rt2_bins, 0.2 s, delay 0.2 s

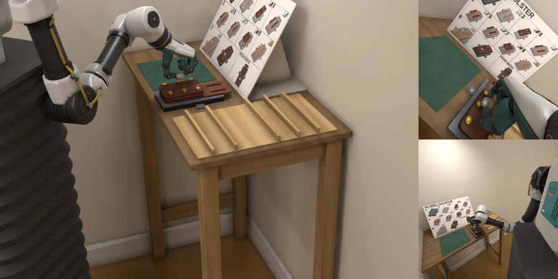R 434 -315 58, 0 1 -100, 81 -58 0, 12, tips 18 28 107, 18 65 108, 7 45 65, -10 41 58, -22 41 52. Base. Camera -1104 -1148 851, 78 38 -50, 42 -91 -4

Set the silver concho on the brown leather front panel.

0 127 127 124 129 127 127 255 128 128 128 128 128 128 128 128 128 128 128 128 128 128 128 128 128 128
